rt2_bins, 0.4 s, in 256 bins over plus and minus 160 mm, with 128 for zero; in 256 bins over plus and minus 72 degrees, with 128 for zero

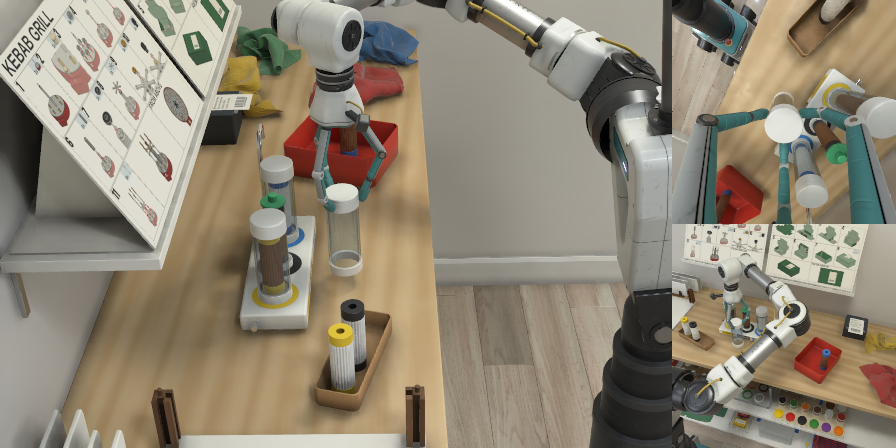R 518 -86 174, 0 0 -100, 100 5 0, 52, tips 0 -32 199, 28 16 199, -28 16 200. Base. Camera 401 1331 1042, 8 -84 -54, -100 -6 -5

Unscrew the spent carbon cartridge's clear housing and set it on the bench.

0 128 128 115 128 128 128 201 128 128 128 128 128 128 128 128 128 128 128 128
